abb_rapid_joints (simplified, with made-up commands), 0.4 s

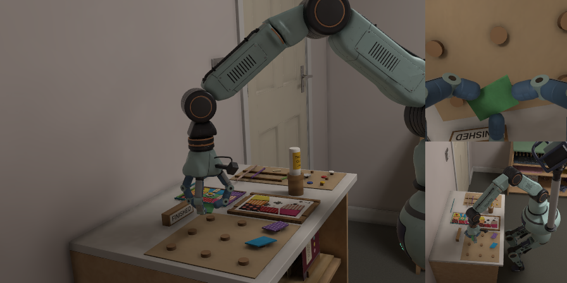R joints -29 32 86 -6 52 -8, 469 275 862, 0 1 -100, 76 65 1, 37, tips 0 -27 132, 22 14 132, -23 14 133. Torso joints 194. Base. Camera 50 1199 1253, 38 -90 -22, -93 -37 -7
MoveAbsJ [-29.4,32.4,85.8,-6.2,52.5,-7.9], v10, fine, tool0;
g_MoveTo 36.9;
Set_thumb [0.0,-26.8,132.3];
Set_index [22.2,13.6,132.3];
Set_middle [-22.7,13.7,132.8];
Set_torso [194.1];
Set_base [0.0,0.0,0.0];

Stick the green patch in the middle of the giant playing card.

MoveAbsJ [-25.2,24.8,99.7,-5.9,45.8,23.5], v200, fine, tool0;
g_MoveTo 22.1;
Set_thumb [0.0,-24.7,131.2];
Set_index [19.8,12.2,131.2];
Set_middle [-20.8,12.0,131.8];
Set_base [0.0,0.2,0.0];
